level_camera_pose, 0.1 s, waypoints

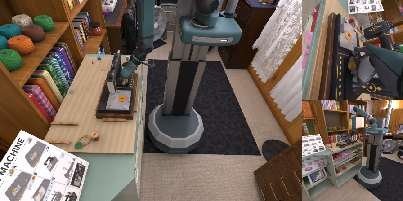R -136 649 712, -27 94 23, -66 -1 -75, 6, tips 5 32 108, 28 60 108, 6 45 70. Base. Camera 1606, 2 75 66, 100 -2 0
R466662428473594523434499425006t500500500i500500500m500500500 B500500500

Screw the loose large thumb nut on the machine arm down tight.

R466662428473594522434499425000t509508497i495493496
